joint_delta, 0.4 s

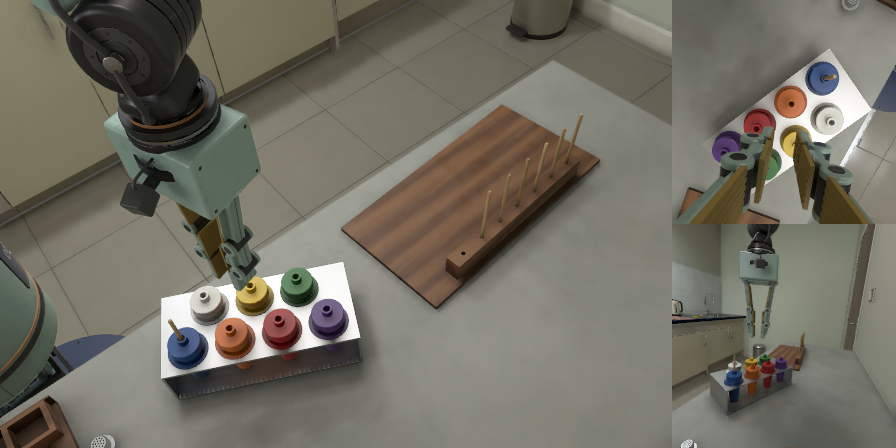R joints 56 24 129 -2 27 -64, 338 -464 1035, -2 0 -100, -18 98 0, 24. Torso joints 173. Base. Camera 174 -884 1633, 39 48 -79, 70 -71 -9

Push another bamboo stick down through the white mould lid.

R451549395515551535500
